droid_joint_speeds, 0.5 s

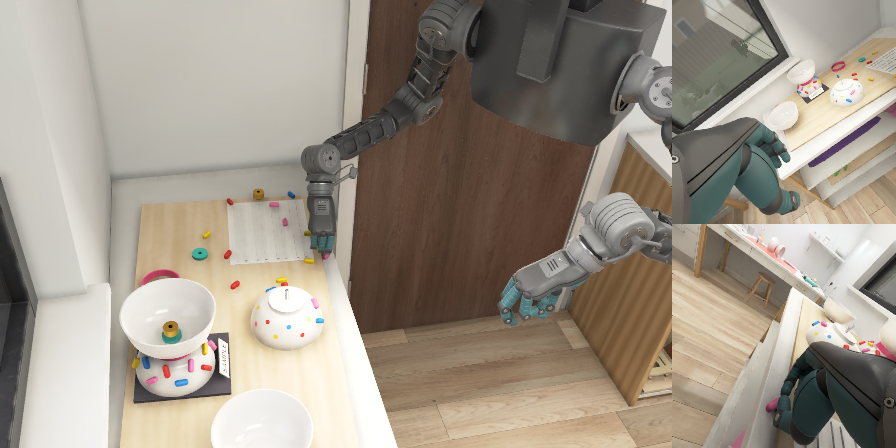R joints -26 18 14 113 52 -65 -54, 354 -317 23, 2 1 -100, 75 66 3, 0, tips 18 37 107, 19 52 108, 7 43 74, -10 40 66. L joints 32 51 -22 115 66 -79 -2, 518 242 313, 0 0 -100, -77 64 0, 40, tips 15 -19 125, 23 -74 125, 6 -74 125, -10 -40 66. Torso joints 458. Base. Camera 1408 492 1183, -62 -46 -63, -62 78 4

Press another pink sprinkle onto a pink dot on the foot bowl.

[0.02, 0.07, 0.07, -0.03, 0.10, -0.04, -0.03, 0.78, -0.002, -0.025, 0.000, -0.004, 0.028, 0.000, 0.000, 0.000, 0.000, 0.000, 0.000, 0.000, 0.00, 0.00, 0.00, 0.00, 0.00, 0.00, 0.00, 0.59, 0.000, 0.000, 0.000, 0.000, 0.000, 0.000, 0.000, 0.000, 0.000, 0.000, 0.000, 0.000, 0.000, 0.000, 0.000, 0.000]
